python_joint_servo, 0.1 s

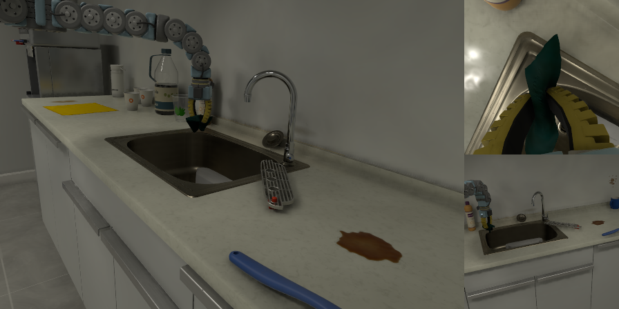R joints -17 29 23 -1 3 -28 -75, 756 -207 204, 1 0 -100, 70 -71 0, 14. Torso joints 255. Base. Camera 68 -1252 467, 60 74 -30, 78 -62 5
arm.servo_j([-0.297, 0.503, 0.410, -0.010, 0.047, -0.494, -1.303])
arm.gripper.move(0.014)
torso.move(0.255)
base.move(0.000, 0.000, 0.000)

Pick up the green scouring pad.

arm.servo_j([-0.300, 0.512, 0.441, 0.000, 0.027, -0.518, -1.264])
arm.gripper.move(0.007)
